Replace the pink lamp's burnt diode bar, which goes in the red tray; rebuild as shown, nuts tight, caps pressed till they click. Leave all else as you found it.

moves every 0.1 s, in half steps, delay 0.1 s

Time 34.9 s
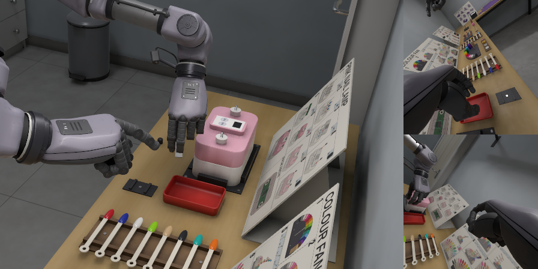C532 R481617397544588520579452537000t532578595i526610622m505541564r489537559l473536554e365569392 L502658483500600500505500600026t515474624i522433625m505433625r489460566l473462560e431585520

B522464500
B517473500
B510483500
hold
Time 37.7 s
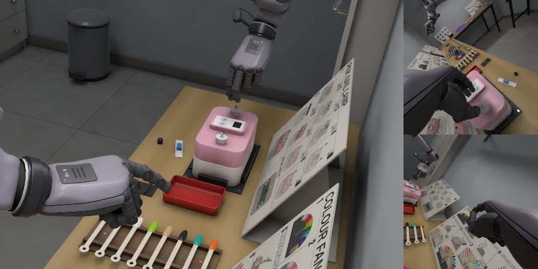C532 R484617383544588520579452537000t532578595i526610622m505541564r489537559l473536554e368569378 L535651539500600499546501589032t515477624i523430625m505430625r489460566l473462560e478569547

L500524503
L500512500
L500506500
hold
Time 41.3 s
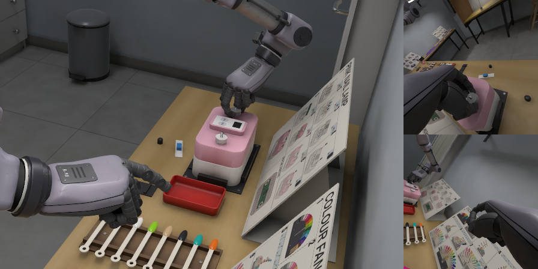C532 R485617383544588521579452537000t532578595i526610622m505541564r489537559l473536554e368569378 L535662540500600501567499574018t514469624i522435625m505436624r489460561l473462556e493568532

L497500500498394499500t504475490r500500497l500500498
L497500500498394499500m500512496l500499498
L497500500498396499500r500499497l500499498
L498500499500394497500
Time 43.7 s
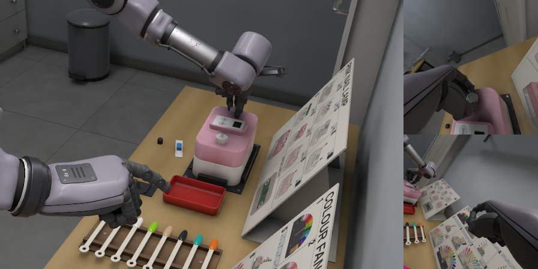C532 R484617383544588520579452537000t532578595i526610622m505541564r489537559l473536554e368570378 L535661539501600500534499406018t514469623i522435625m505436624r488457556l472461551e470583514

L500500500500406503500
L500500500500426503500
L500500500500448503500
L498500499499472502500
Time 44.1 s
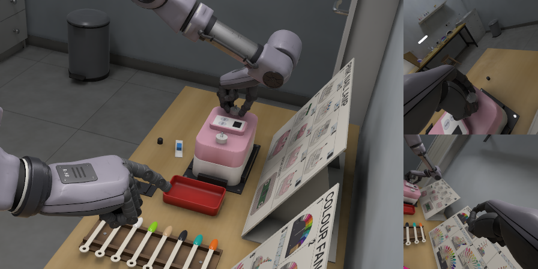C532 R485617383544588520579452537000t532578595i526610622m505541564r489537559l473536554e368570378 L535661540500600501584500446018t515469623i522435625m505436624r488457556l472461551e485577514

Lt505475491l500499499
hold
hold
L500500500t503480493i499511497m500509497
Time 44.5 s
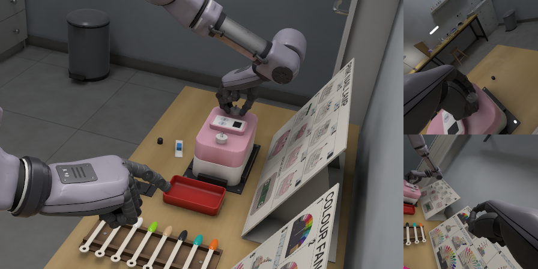C532 R485617383544588520579452537000t532578595i526610622m505541564r489537559l473536554e368570378 L535661539500600500587500450018t516469624i522435625m505436624r488457556l472460550e486577515

L500500500500502500500t501492498i500504499m500503499
Lt499500500i500500499m500499500
L500500500500504500500t500501500i500499500
L500500500500518500500
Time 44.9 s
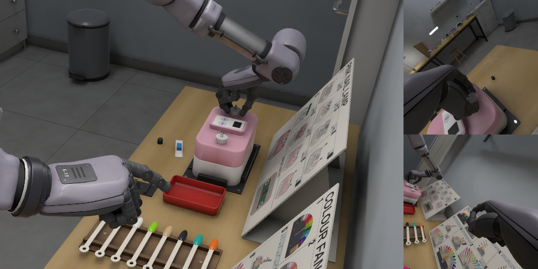C532 R485617383544588520579452537000t532578595i526610622m505541564r489537559l473536554e368570378 L535661539500600500586500448021t516471624i522434625m505435625r488457556l472460550e486577514

L500500500500536500500t500500499i500499500m500499500
L501502498500560500500t500502500i500498500m500497500
L500502497500582500500t499507500i500495500m500494500r500501502l500501502
L498500499500594500500m500494500r500502506l501502505
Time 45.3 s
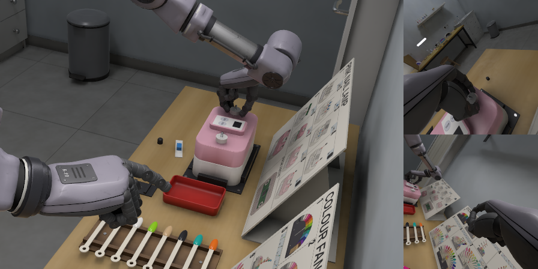C532 R485617383544588520579452537000t532578595i526610622m505541564r489537559l473536554e368570378 L535661539499600500557500418027t516474624i522431625m505431625r488457556l472460551e475581514

L498500499501602498500m500497500r500503507l501502506
L498500499500606497500t500501500r500502506l500502505
L497502498498608499500r500501504l500501504
L497500500498606499500i500501500r500500503
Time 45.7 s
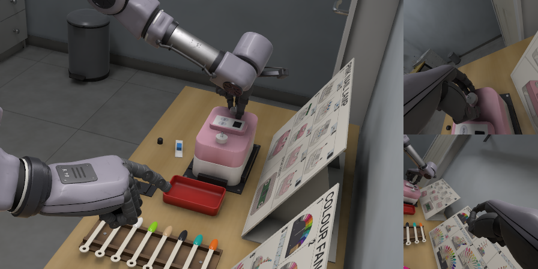C532 R484617383544588521579452537000t532578595i526610622m505541564r489537559l473536554e368570378 L535661539499600500482500402034t515478624i523428625m505428625r489460564l473463558e454585519

L499500502500604497500
L499500502500606497500
L497500500498606499500
L499500502498604499500
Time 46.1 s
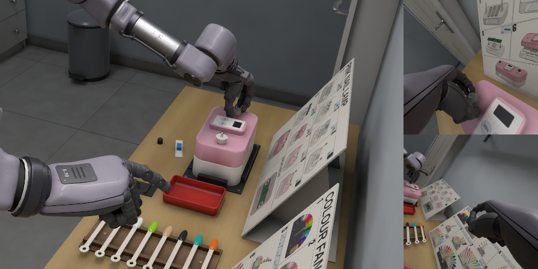C532 R484617383544588521579452537000t532578595i526610622m505541564r489537559l473536554e368569378 L535661539499600501418500443034t515478624i523429625m505428625r489460566l473463559e440582531

L499500502498598499500
L499500502497588500500
L499500502497580500500i500499500
L500500503497576500500
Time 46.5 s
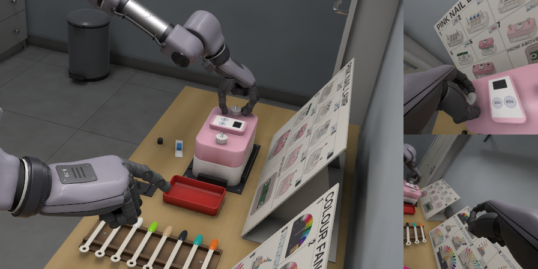C532 R485617383544588521579452537000t532578595i526610622m505541564r489537559l473536554e368570378 L534661539499600502400499507034t515478624i523429625m505428625r489460566l473463559e438576544

L499500502497574500500
L500500500497574500500
L500500500496578502500
L500500500498586503500
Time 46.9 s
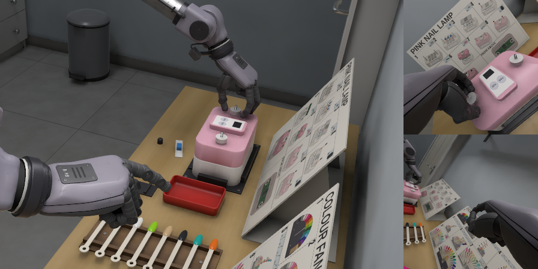C532 R484617383544588520579452537000t532578595i526610622m505541564r489537559l473536554e368570378 L534662540500600502415499553034t515478624i523428625m505428625r489460566l473463559e447570555

L500500500498590503500i500500501
L500500500496598502500
L500500500496604502500
L500502500499606502500
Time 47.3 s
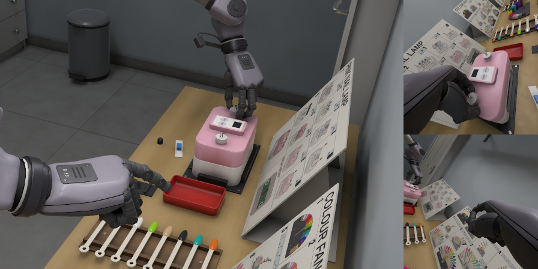C532 R485617383544588520579452537000t532578595i526610622m505541564r489537559l473536554e368570378 L535661540501600501478499598034t515478624i523428626m505428625r489460566l473463559e465569554

L501502498500606503500i500501500
L498502499499604504500
L498502499501604506500
L498500499502600504500
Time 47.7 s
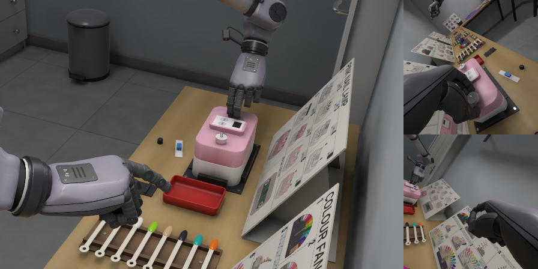C532 R485617383544588520579452537000t532578595i526610622m505541564r489537559l473536554e368570378 L535661540501600499545500589034t515478624i523429626m505428625r489460566l473463559e488569537

L498500496503596502500
L497500498503576502500
L500500497502550501500i500500499
L500500500502528501500
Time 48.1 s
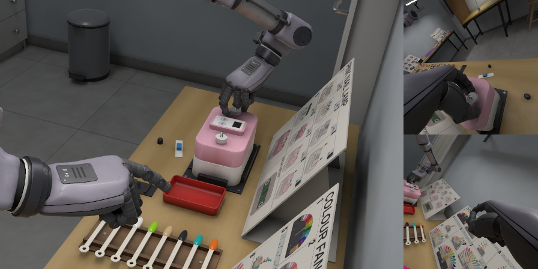C532 R485617383544588520579452537000t532578595i526610622m505541564r489537559l473536554e368570378 L535661540501600500590500543033t515478624i523429625m505428625r489460566l473463559e499567524

hold
Li500499500
hold
hold
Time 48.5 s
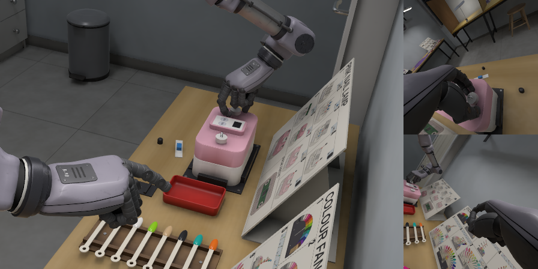C532 R484617383544588520579452537000t532578595i526610622m505541564r489537559l473536554e368570378 L535661540500600500592500539034t515478624i523429625m505428625r489460566l473463559e499567523

Lt500496500i500504500m500504500
Lt500493500i499507500m500507500
L500500500500498500500m500507501
Lt500495499i500502499m500502499r500500499
L500500500500498500500t501487496i500505498m500505497r500500497l500499498
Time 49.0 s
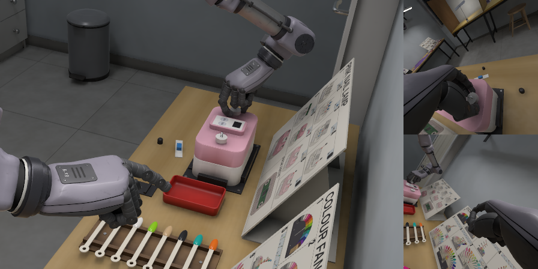C532 R484617383544588520579452537000t532578595i526610622m505541564r489537559l473536554e368570378 L535661540500600500592500540022t515472624i522434625m505435625r489460566l473463559e499567523

L500500500500496500500t502479493i499509497m500508496l500500497
L500500500500484500500t502480493i499510497m500508497r500500497
L499500502500468500500t502479493i499512497m500509497r500500497l500500498
L499500502500442500500m500510497l500500498
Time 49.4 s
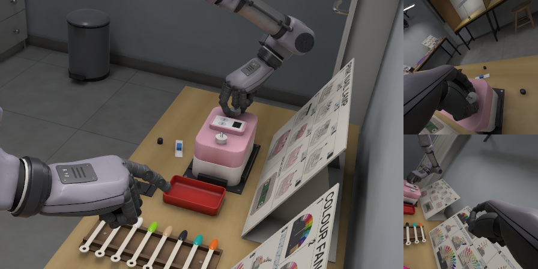C532 R485617383544588520579452537000t532578595i526610622m505541564r489537559l473536554e368570378 L535661540500600501588500548018t515469623i522434624m505436624r489460562l473463556e498567526

L499500502500420500500t504477492i499513497m500511496r500500497l500500498
L499500502498406499500t504476491l500499498
L497500500498396499500r500499497l500499498
L497500500498394499500i499513496l500499498
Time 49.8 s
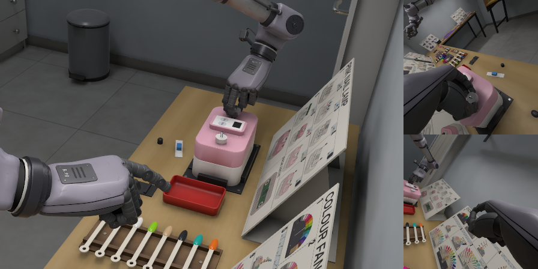C532 R484617383544588521579452537000t532578595i526610622m505541564r489537559l473536554e368569378 L535661540499600501535499594018t514469623i522435625m505436624r489460558l473462553e483570541

L498500499500394497500
L498500499500392497500r500499499l500499499
L498500499500394497500
L498500499500402497500
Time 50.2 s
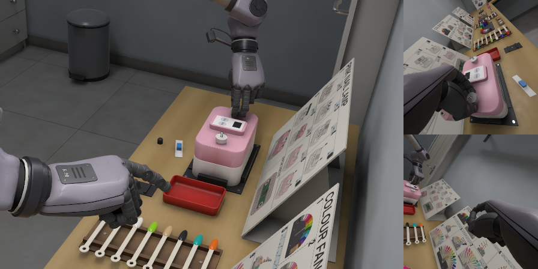C532 R484617383544588521579452537000t532578595i526610622m505541564r489537559l473536554e368569378 L535661540499600501468498595018t514469623i522435625m505436624r488459557l472461552e461569555

L498502499500408497500t505476491r500499499l500499499
L500502497500414497500
L500500497500420497500
L500500497501424496500
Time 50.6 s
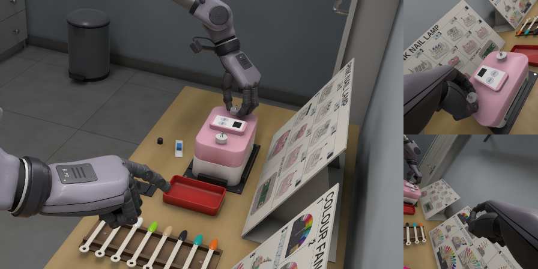C532 R484617383544588521579452537000t532578595i526610622m505541564r489537559l473536554e368570378 L534661540498600500415498553018t515469623i522435625m505436624r488457556l472460551e445571554

L500500497502424497500
L501500496501424498500
L501500496501424498500
L501500496501414498500
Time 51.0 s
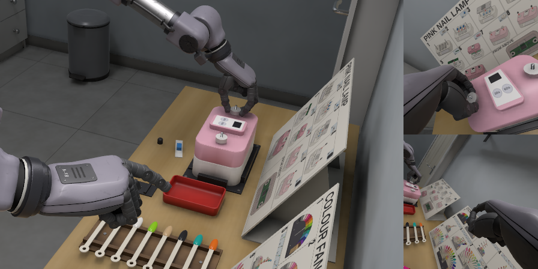C532 R484617383544588520579452537000t532578595i526610622m505541564r489537559l473536554e368570378 L534661540499600499400499500018t515469623i522435625m505436624r488457556l472460551e438577543

L502500497503406500500
L502500497504398498500
L502500497504396498500
L504500498503394500500
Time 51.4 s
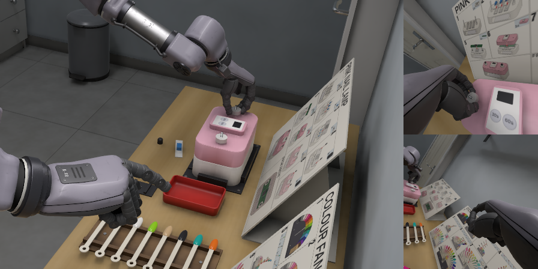C532 R484617383544588520579452537000t532578595i526610622m505541564r489537559l473536554e368570378 L534661539500600500432500427018t515469623i522435625m505436624r488457556l472460551e442583528

L504500498502396501500
L503500500502394501500
L503500500502394501500
L503500500502394501500
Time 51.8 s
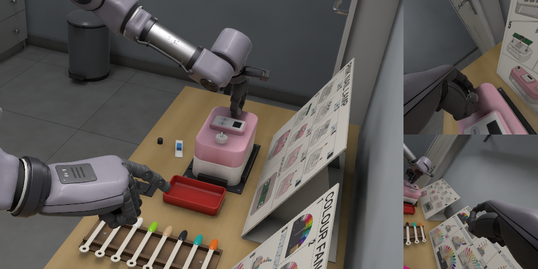C532 R484617383544588520579452537000t532578595i526610622m505541564r489537559l473536554e368570378 L535661539500600499503499400018t515469623i522435625m505436624r488457556l472460551e459585517

L503500500502394501500
L502500501502396501500
L502500501500406503500
L502498501500422503500
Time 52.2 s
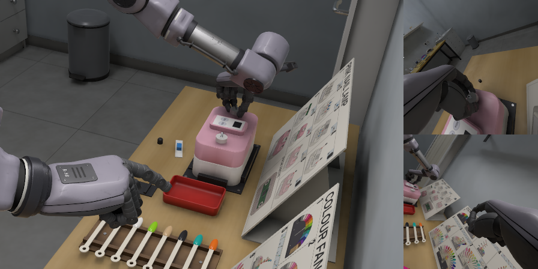C532 R484617383544588520579452537000t532578595i526610622m505541564r489537559l473536554e368570378 L535661539501600500571500430018t515469623i522435625m505436624r488457556l472460551e479580514

L500498500499448502500
L498500499499470502500
L500500500t503476491m500509497
hold
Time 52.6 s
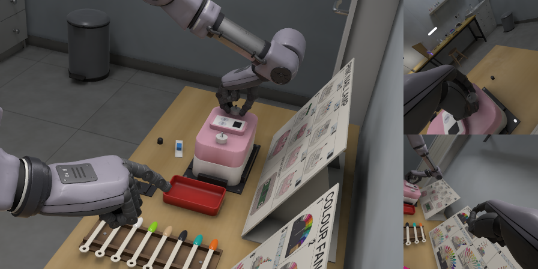C532 R485617383544588520579452537000t532578595i526610622m505541564r489537559l473536554e368570378 L535661539500600500587500450018t515469623i522435625m505436624r488457556l472460551e486577515

hold
Lt503480493i499512496m500508497
Lt501491498i500505499m500504499
L500500500500502500500t500501500i500499500m500499500
L500500500500504500500
L500500500500518500500i500499500
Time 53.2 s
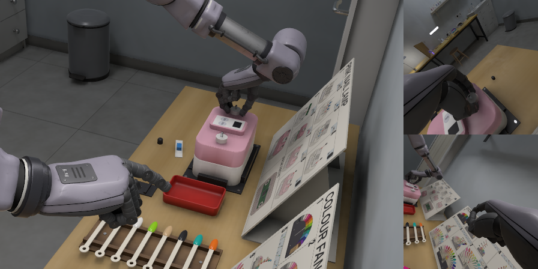C532 R484617383544588520579452537000t532578595i526610622m505541564r489537559l473536554e368570378 L535661539499600500586500449021t515471624i522434625m505435625r488457556l472460551e486577514

L500500500500536500500t500500499m500499500
L498502499500562500500t500502500i500498500m500498500
L498502499500582500500t500506500i501495500m500494500r500501502l500501502
L498500499501594498500t500507501i501495500m500494500r500501505l500501504
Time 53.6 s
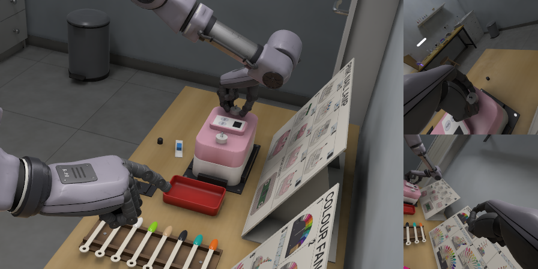C532 R485617383544588520579452537000t532578595i526610622m505541564r489537559l473536554e368570378 L535661539499600500563500422025t515472623i522432625m505433625r488457556l472460551e475581514

L498500499500602497500t500504501i500497500m500497500r500503506l500501504
L498500499498606499500i500501500r500502506l500501505
L498500499500606500500i500501500r500501505l500501504
L498500499501606498500l500501504
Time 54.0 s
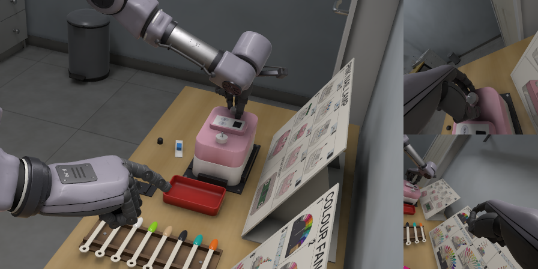C532 R484617383544588521579452537000t532578595i526610622m505541564r489537559l473536554e368570378 L535661539499600500483500401033t515478625i523429625m505429625r489460564l473462557e454585519

L497500500500606497500
L499500502498606499500r500500501
L500500500498606499500
L500500500497600498500
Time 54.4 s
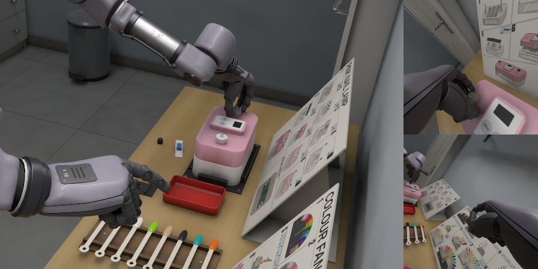C532 R484617383544588521579452537000t532578595i526610622m505541564r489537559l473536554e368569378 L535661539499600501423500436033t515477625i523429625m505429625r489460566l473462560e440582531

L499500502497596498500
L498498503498590499500
L499498502497580500500
L500500503497576500500
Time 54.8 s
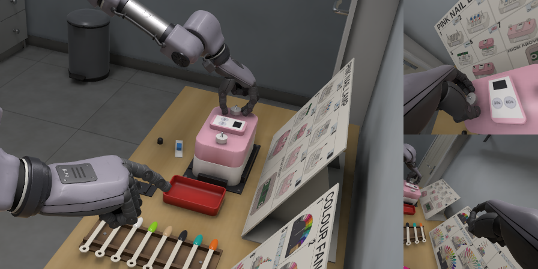C532 R484617383544588521579452537000t532578595i526610622m505541564r489537559l473536554e368570378 L534661539499600501400499499033t515477625i523429625m505429625r489460566l473462560e438576544

L502500504497576500500
L499500502497576500500
L500500500499578502500
L500500500499582502500
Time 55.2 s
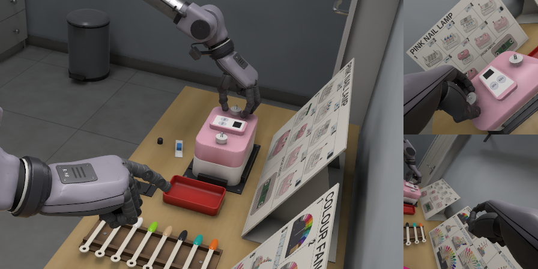C532 R485617383544588520579452537000t532578595i526610622m505541564r489537559l473536554e368570378 L534661540500600501415499553033t515477625i523429625m505429625r489460566l473462560e447570555

L500500500498590503500
L500500500496598502500
L501500498496602502500
L500500500498606503500
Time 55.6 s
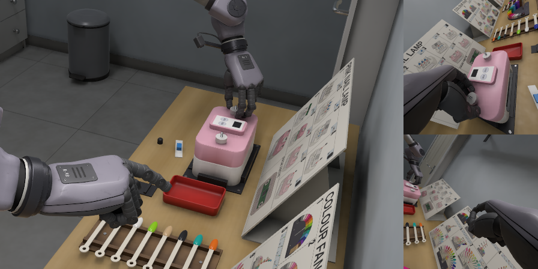C532 R484617383544588520579452537000t532578595i526610622m505541564r489537559l473536554e368570378 L535661540501600501478499598033t515477625i523429625m505429625r489460566l473462560e465569554

L501500498499606504500
L501500498500604503500
L501498498500606503500
L500498497502600504500
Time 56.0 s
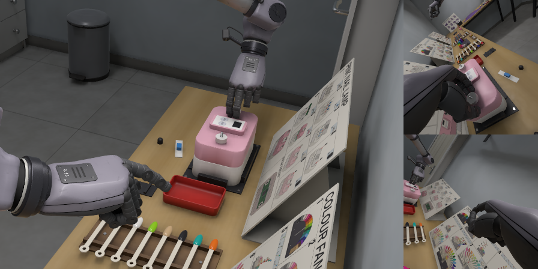C532 R485617383544588520579452537000t532578595i526610622m505541564r489537559l473536554e368570378 L535661540502600500546499589033t515477625i523429625m505429625r489460566l473462560e488569537

L501498496502594504500
L501498496500576503500
L500498497500552503500
L497500500503528502500
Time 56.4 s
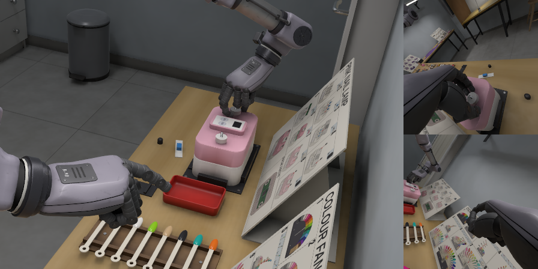C532 R485617383544588520579452537000t532578595i526610622m505541564r489537559l473536554e368570378 L535661540501600499589500546033t515477625i523429625m505429625r489460566l473462560e499567524

hold
hold
hold
hold
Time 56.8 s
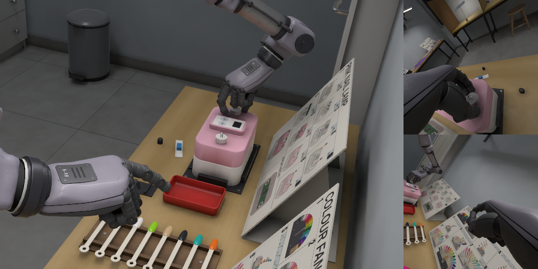C532 R484617383544588520579452537000t532578595i526610622m505541564r489537559l473536554e368570378 L535661540500600500592500539033t515477625i523429625m505429625r489460566l473462560e499567523

Lt500498500i500501500
Lt500495500i500505500m500504501
L500500500500498500500t500495500m500507501
Lt500495500i500505500m500505500
Lt500495500i500505500m500506500
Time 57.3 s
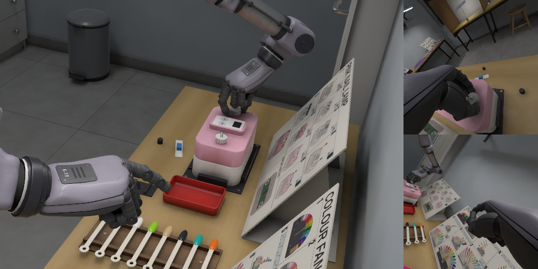C532 R484617383544588520579452537000t532578595i526610622m505541564r489537559l473536554e368570378 L535661540500600501592500540023t515473625i522434625m505435626r489460566l473462560e499567523

L500500500500496500500t499500500i500505500
L500500500500482500500t501490497i500504499m500505498r500500499l500500499
L500500500500464500500t502479493i499509497m500509496r500500497l500500497
L499500502500440500500t503471489i499512495m500512494
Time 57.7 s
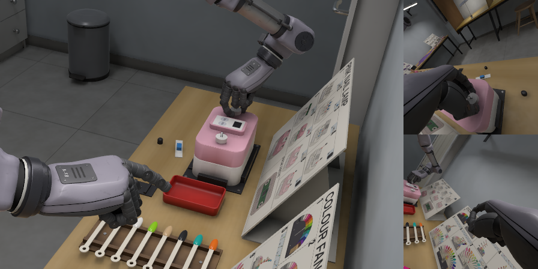C532 R485617383544588520579452537000t532578595i526610622m505541564r489537559l473536554e368570378 L535661540499600501582500557019t515470624i522436625m505437625r489460564l473462558e498567526

L499500502498418499500r500500497l500500498
L499500502500404497500t504472489i499514495m500514494r500500497l500500498
L499498502500396497500l500500498
L497498500498394499500t505473490r500500497l500500498
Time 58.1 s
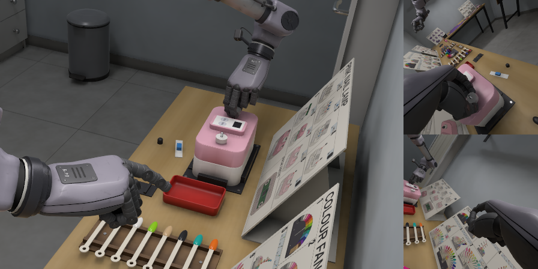C532 R484617383544588521579452537000t532578595i526610622m505541564r489537559l473536554e368569378 L535661540500600502524498597018t514469624i522436625m505437625r489460561l473462555e482570542

L498498499498394499500
L498500499498396499500r500499497l500499498
L498500499498396496500
L498500499500402497500
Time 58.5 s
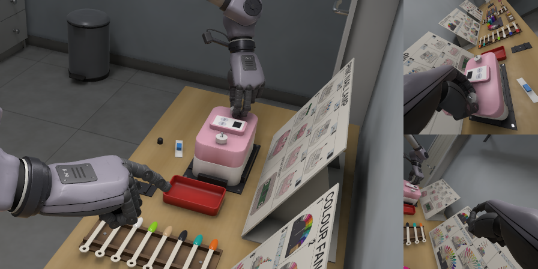C532 R485617383544588521579452537000t532578595i526610622m505541564r489537559l473536554e368569378 L535661540499600501457498590018t515470624i522436625m505438625r488459557l473461553e460569556

L498500499500408497500m500513494r500499499l500499498
L498500499500414497500
L498500499500420497500
L500500497501424498500r500499499l500499499
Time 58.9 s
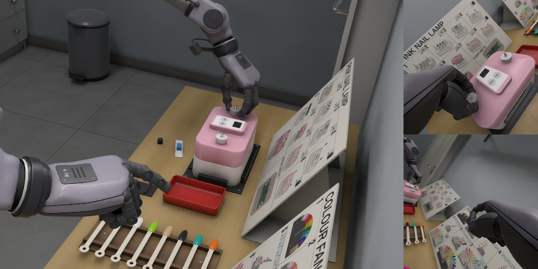C532 R485617383544588520579452537000t532578595i526610622m505541564r489537559l473536554e368570378 L534661540498600500408499539018t515469624i522436625m505437625r488458557l472460551e445571553

L500500497501424498500
L500498497502426497500
L501498496502424497500
L501500496503414500500
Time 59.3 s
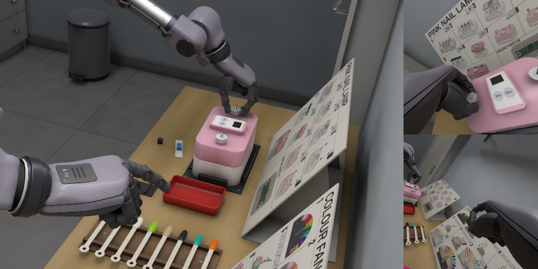C532 R484617383544588520579452537000t532578595i526610622m505541564r489537559l473536554e368570378 L534661539499600499401499483018t515469624i522436625m505437625r488458556l472460551e438577542

L502500497503402500500
L502500497503400500500
L502500497503396500500
L503498500503394500500
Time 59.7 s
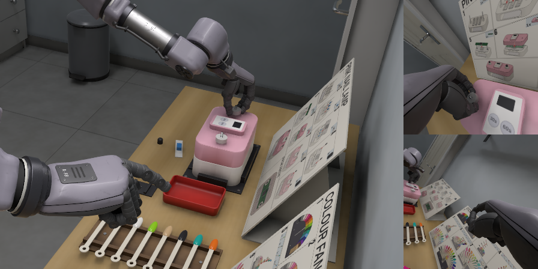C532 R484617383544588520579452537000t532578595i526610622m505541564r489537559l473536554e368570378 L535661539500600499440499420018t515470624i522436625m505437625r488458556l472460551e442583528

L503498500503394500500
L503498500503394500500
L504498498502394501500t505472489r500499500
L503498500502394501500
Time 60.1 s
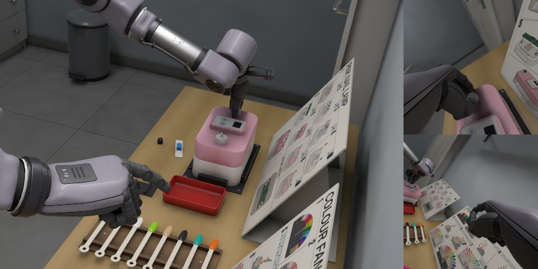C532 R484617383544588520579452537000t532578595i526610622m505541564r489537559l473536554e368570378 L535661539501600499506499400018t515470624i522436625m505437625r488457556l472460551e459585517

L503498500500396503500
L503498500500400503500
L502498501500404503500
L502498501500426503500
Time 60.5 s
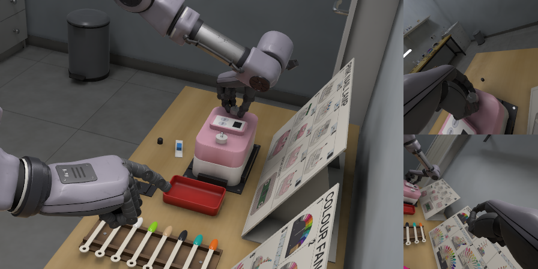C532 R485617383544588520579452537000t532578595i526610622m505541564r489537559l473536554e368570378 L535661539501600500572499430018t515470624i522436625m505438625r488457556l472460551e479580514

L502498501500448503500
L500498500500472503500
hold
hold
